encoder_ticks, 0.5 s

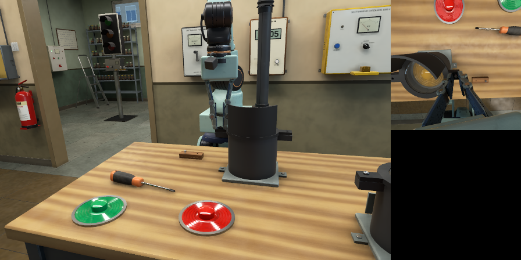R joints 24 7 36 118 -5 57 -2, 402 67 154, 0 0 -100, 28 -96 0, 16. Torso joints 318. Camera 1094 252 341, -90 -34 -28, -34 94 -4
2319,2124,2460,3391,1995,2695,2030,16,318

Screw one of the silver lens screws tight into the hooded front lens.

2425,2135,2576,3391,1972,2696,1289,16,318
